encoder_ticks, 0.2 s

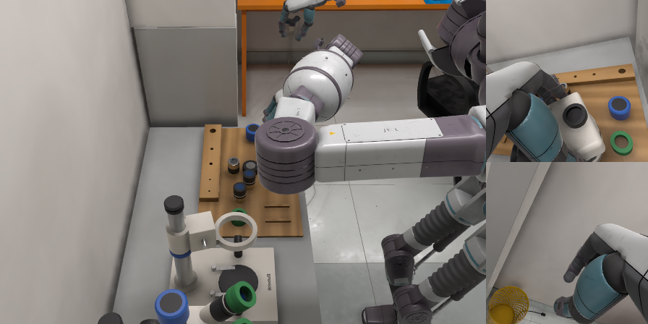R joints 125 121 -106 130 -118 48 -152, 442 -600 1053, 18 -3 -98, 97 -17 18, 15, tips 22 33 154, 23 83 155, 9 55 93. L joints 106 4 -98 121 53 -108 143, 484 -201 1003, 5 -17 -98, -90 -43 3, 93, tips 23 -1 154, 34 -115 154, 9 -115 154. Torso joints 497. Base. Camera 618 868 1893, 0 -71 -70, -100 1 0
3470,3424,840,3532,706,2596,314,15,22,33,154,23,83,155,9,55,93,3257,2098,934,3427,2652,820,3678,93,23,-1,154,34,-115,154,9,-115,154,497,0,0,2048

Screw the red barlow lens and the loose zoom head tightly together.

3470,3425,841,3535,705,2597,315,15,21,33,154,23,83,155,9,55,93,3279,2045,927,3375,2759,746,3853,78,26,-43,151,33,-94,155,8,-94,152,497,0,0,2048
